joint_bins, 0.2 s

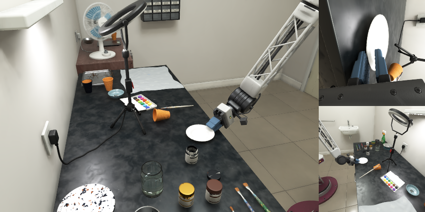R joints -5 2 53 100 120 49 -67, 746 189 22, 56 70 -44, 27 35 90, 14. Camera 659 1019 587, 32 -81 -49, -93 -36 -2

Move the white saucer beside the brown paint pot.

128 128 128 128 128 128 128 1
